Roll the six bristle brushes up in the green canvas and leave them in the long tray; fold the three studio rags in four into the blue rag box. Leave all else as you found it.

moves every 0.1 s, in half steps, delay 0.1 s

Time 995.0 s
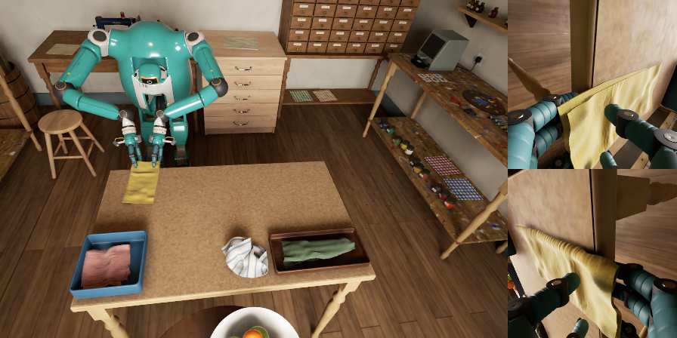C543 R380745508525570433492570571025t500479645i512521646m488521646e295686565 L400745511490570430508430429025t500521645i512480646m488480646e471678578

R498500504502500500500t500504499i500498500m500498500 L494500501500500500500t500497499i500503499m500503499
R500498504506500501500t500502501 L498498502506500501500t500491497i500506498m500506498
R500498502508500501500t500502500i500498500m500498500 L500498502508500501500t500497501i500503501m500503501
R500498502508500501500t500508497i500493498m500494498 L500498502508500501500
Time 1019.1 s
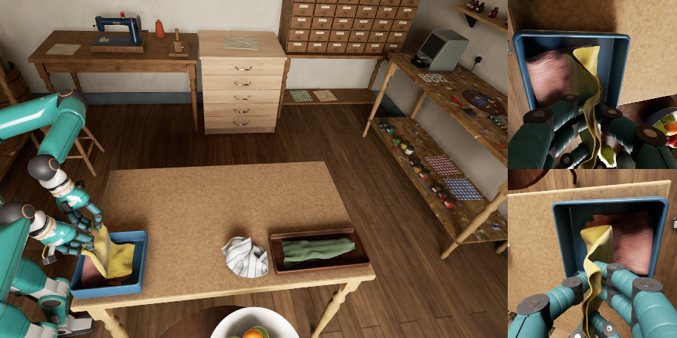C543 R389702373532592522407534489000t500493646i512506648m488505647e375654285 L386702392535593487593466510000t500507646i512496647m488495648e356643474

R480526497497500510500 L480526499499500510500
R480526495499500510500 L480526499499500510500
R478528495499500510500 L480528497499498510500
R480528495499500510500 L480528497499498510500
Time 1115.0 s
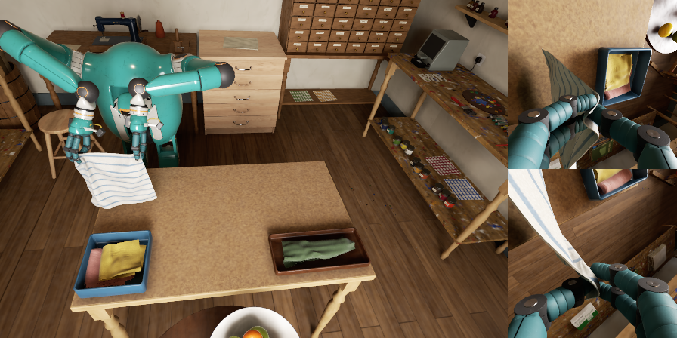C543 R358682447478584451485447417000t500496643i512506645m488507645e308601501 L409681452494587451510452413000t500504643i512496644m488494645e480629513

R500504500500500504500
R500500500
hold
hold
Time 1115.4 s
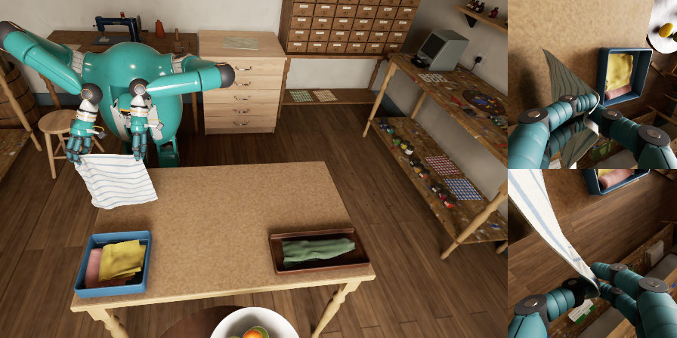C543 R358683447474583451486446417000t500496643i512506645m488507645e311601500 L409682452494587451510452413000t500504643i512496644m488494645e480630513

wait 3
R498504500 L502506500
R498510500502498500500 L504510500
R498514500 L504514500
R498514500502498502500 L506516501502500502500
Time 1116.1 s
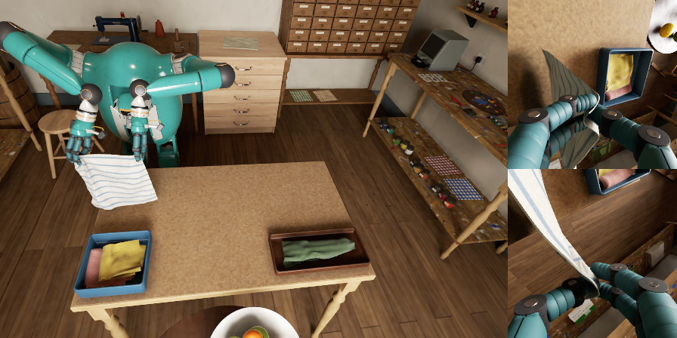C543 R358684447475583451487447416000t500496643i512506645m488507645e310601500 L409683452494587451510451413000t500504643i512496644m488494645e481630513

R496516501502498502500 L506518501
R496518500502498502500 L506518501
R498516500 L504516500
R498516502502498500500 L502516502502500498500
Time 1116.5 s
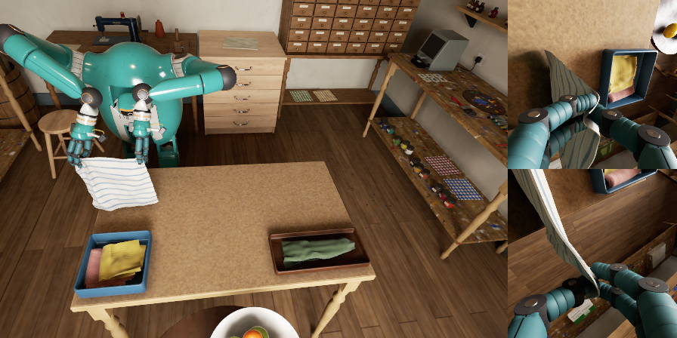C543 R357688447474584452489448415000t500496643i512506645m488507645e311603499 L410687453493587452510452413000t500504643i512496644m488494645e482633513

R497514506 L501516506
R497514510502500500500 L499514510502500500500
R498512518504500500500e506496503 L498512518502500502500
R497514524 L497512524504500500500
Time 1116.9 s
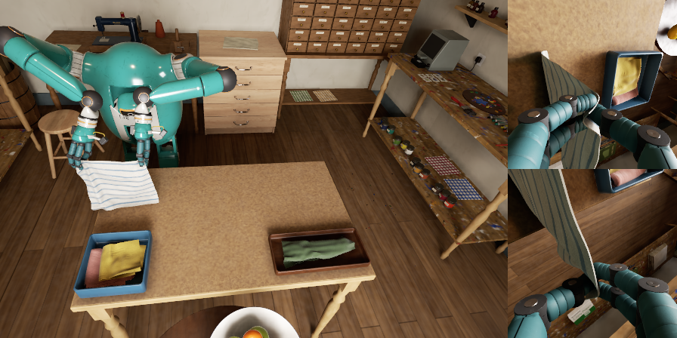C543 R357691448475584453490449415000t500496643i512506645m488507645e310604498 L410690454493588453510453412000t500504643i512496644m488494645e482634513

R497514528504500500500 L497512526504500500500
R497516528 L497516528504500500500
R497516526504500500500 L497518526504500500500
R497520526506500501500 L497520526506500501500e502500500
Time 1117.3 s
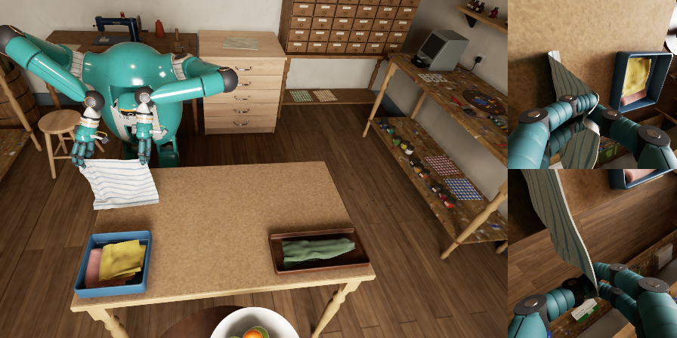C543 R356695454474586455490451413000t500496643i512506645m488507645e311603498 L410693460493589455510456411000t500504643i512496644m488494645e484635514

R497522526506500501500 L497524528506500501500
R497526528506500501500 L495526528506500501500
R497526528506500499500 L497526528506500501500
R496528530506500499500 L497528528506500501500
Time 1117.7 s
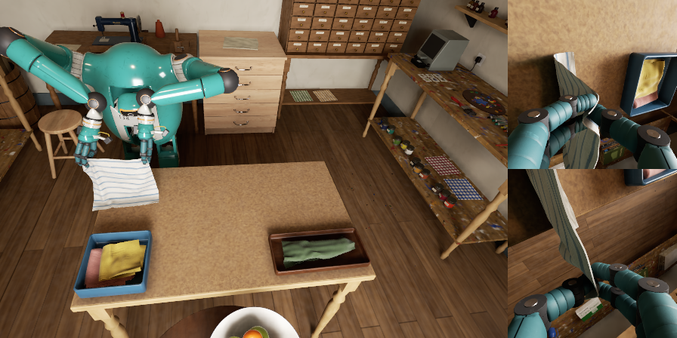C543 R356699459474587458490455411000t500496643i512506645m488507645e311604498 L409698465492591458510459409000t500504643i512496644m488494645e484635514

R497526528506500499500 L497528528506500501500
R497526528506500501500 L497526528506500501500
R497526528508500501500 L497526528508500501500
R494526530508500499500 L497528528510500501500
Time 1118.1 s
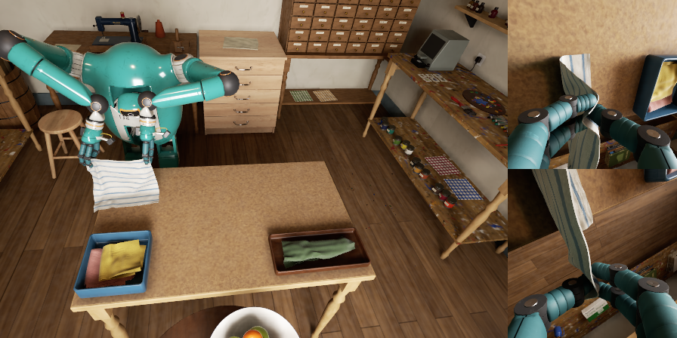C543 R355706466474589463490459409000t500496643i512506645m488507645e311607496 L408704472492593463511464407000t500504643i512496644m488494645e485639513

R496526530510498499500e502506496 L494528530510500501500
R496528530510498499500 L494528532510500501500
R496528532510500499500 L496528532510500501500
R494528532510500499500 L496528532510500501500
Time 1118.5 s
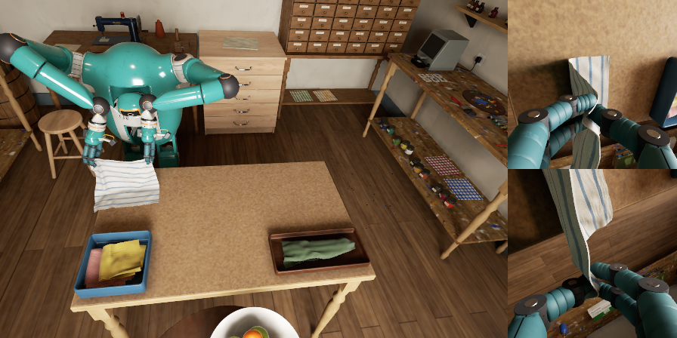C543 R354712473475592469491466406000t500496643i512506645m488507645e311609494 L407710479491595470511471405000t500504643i512496644m488494645e485642513

R496526530510500499500 L496526530510500501500
R497524528510500499500 L497524528510500501500e499506496
R497522526510500499500 L497524526510500501500
R497520524510500499500 L497520524508500501500
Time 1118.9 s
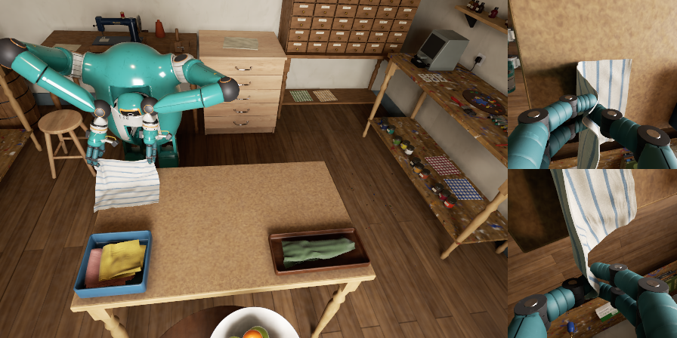C543 R354717479476594475490472404000t500496643i512506645m488507645e311612493 L407715485490597476511477403000t500504643i512496644m488494645e485644512

R498514518 L498514518506500501500
R498512514504500500500 L498512514506500501500
R499508508504500500500 L499508508
hold
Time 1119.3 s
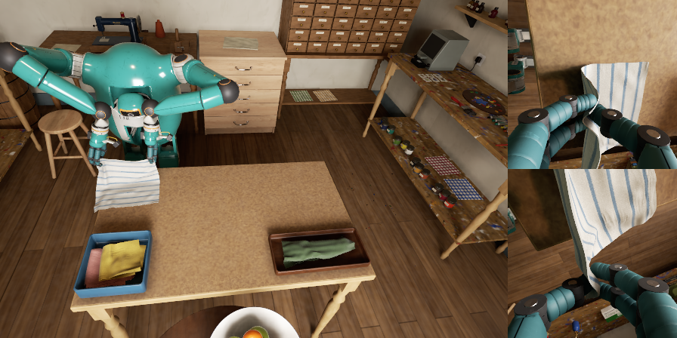C543 R353720483476595480490477403000t500496643i512506645m488507645e311614491 L406719489490598481511482402000t500504643i512496644m488494645e485646512

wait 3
L500500500
hold
R500500498506498501500 L500502498506500499500
R501502494514498502500 L500502496514500500500
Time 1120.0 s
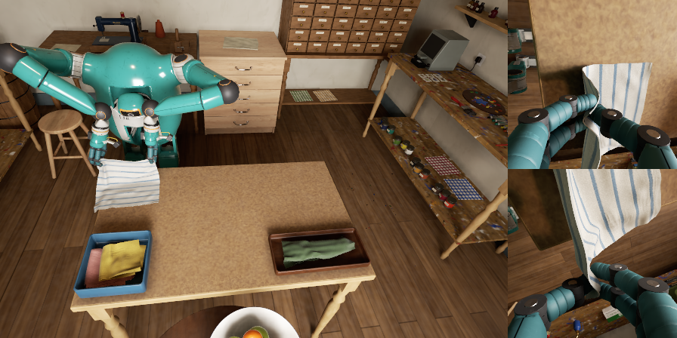C543 R353721484476595481490478403000t500496643i512506645m488507645e311614491 L406719489490598481511483402000t500504643i512496644m488494645e485646512

R503504490520500500500 L501502492518500502500
R503504488522498501500e491514495 L501504490522500503500
R503504488522498501500 L503506490522500501500
R504504486520498500500 L503504490520500500500
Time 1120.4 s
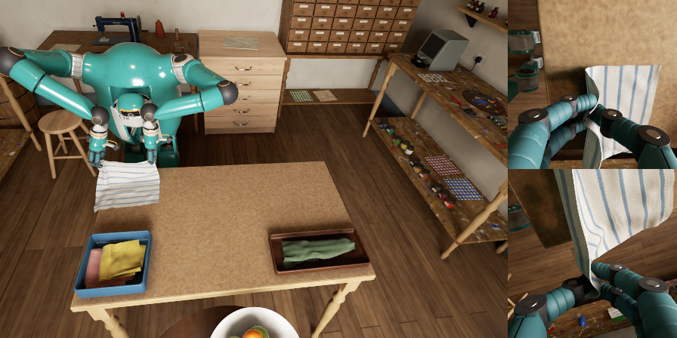C543 R353721482476597493492491401000t500496643i512506645m488507645e309617490 L406720488489599494512496401000t500504643i512496644m488494645e484647511

R504508484518498500500 L503510488520500500500
R504508480516498500500 L504510482516502502500
R505510476516498500500 L505510478516500502500
R505510472514498500500 L505512476514500500500
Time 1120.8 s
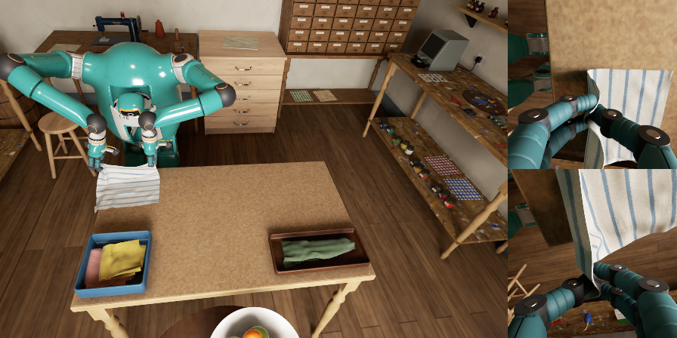C543 R354723479475597506493505400000t500496643i512506645m488507645e308622488 L407722486489599509511510401000t500505643i512496644m488494645e482649509

R506512468512498499500 L503514472514500500500i500511495
R506514467512498499500 L504516470514500502500
R506516465512500499500 L506516468514500502500
R506516465510500499500 L506518467512500501500
